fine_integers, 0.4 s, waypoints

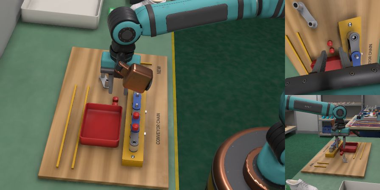R 719 -107 72, 0 0 -100, -92 39 0, 34. Camera 1133 929 972, -33 -70 -63, -93 35 10
71926,-10662,7227,17405,-26144,51,3388

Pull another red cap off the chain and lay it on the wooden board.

71128,-1472,11209,17300,-26229,-65,3388
